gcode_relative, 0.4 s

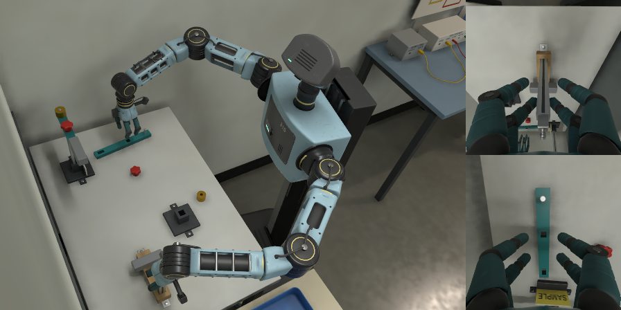R 555 -334 881, 0 0 -100, -30 95 0, 42, tips 19 -29 131, 19 29 131, -19 29 131, -19 -29 131. L 571 320 970, 5 -30 -95, 98 18 0, 42, tips 19 29 131, 19 -29 131, -19 -16 133, -19 16 133. Base. Camera 698 829 2125, -30 -58 -76, -94 33 12

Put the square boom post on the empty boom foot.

T1 G91 G1 X0.0 Y0.0 Z0.0 A0.0 B0.0 C0.0 S42.6
T2 G91 G1 X-0.6 Y0.1 Z28.1 A0.0 B0.0 C0.0 S42.8
T2 M100 (middle) 0.0 4.5 -2.0
T2 M100 (ring) 0.0 -4.5 -2.0
